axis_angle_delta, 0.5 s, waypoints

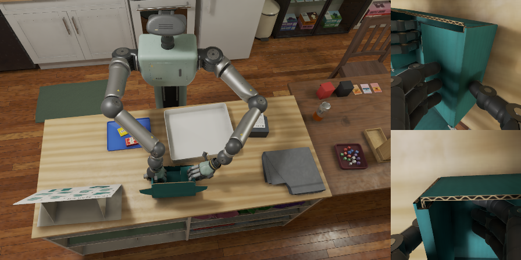R 609 -86 23, 2 -7 -100, -3 100 -7, 40, tips 0 -30 145, 23 28 146, 0 28 147, -23 28 146. L 630 122 71, 15 -63 -76, -2 77 -64, 34, tips 0 26 144, 23 -28 146, 0 -26 146, -23 -26 146. Base. Camera 1189 32 1584, -49 7 -87, 6 100 4

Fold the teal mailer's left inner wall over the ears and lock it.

right position: 0.0 0.0 -1.0; rotation: -0.75 -0.65 -0.10 1.1; gripper: 4.0; thumb: 0.0 0.0 0.0; index: 0.0 1.5 0.3; middle: 0.0 0.0 0.0; ring: 0.0 0.0 0.0
left position: -0.5 -0.7 -1.1; rotation: 1.00 -0.02 0.00 18.7; gripper: 2.7; thumb: 0.0 -0.4 -0.1; index: 0.0 0.5 0.0; middle: 0.0 0.3 0.0; ring: 0.0 0.2 0.0
base: 0.0 0.0 0.0
